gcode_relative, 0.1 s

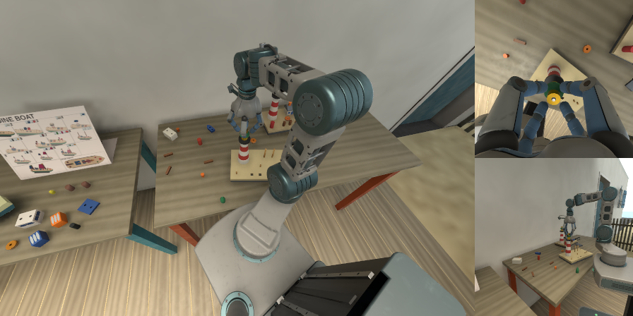R 395 -197 255, 0 1 -100, -69 -72 -1, 39, tips 0 -29 157, 29 0 158, 0 29 157, -29 0 157. Base. Head -35 54. Camera -1 121 753, 48 -34 -81, -58 -82 0

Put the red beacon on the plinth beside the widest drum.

G91 G1 X0.0 Y0.0 Z0.0 A0.0 B0.0 C0.0 S49.8
M100 (thumb) 0.0 1.1 0.1
M100 (index) -1.6 0.0 0.0
M100 (middle) 0.0 -1.1 0.0
